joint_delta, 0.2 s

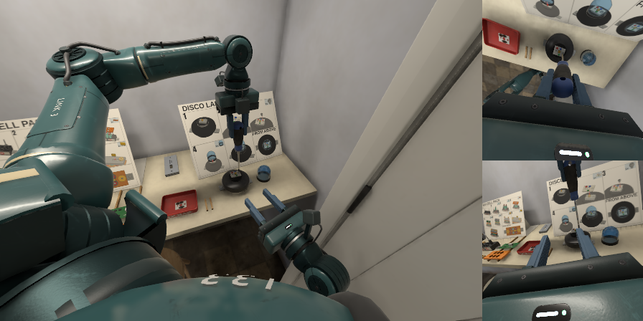R joints 6 9 -50 119 36 -28 -22, 345 154 140, 41 91 0, 91 -41 0, 50. L joints 118 56 -106 97 107 -95 -83, 462 297 240, 0 -1 -100, 84 -55 0, 32. Torso joints 408. Base. Head 33 40. Camera 100 47 495, 64 42 -64, 55 -83 0

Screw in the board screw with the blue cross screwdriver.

R500500500500500499500500 L514498482501507508786468 B500500500
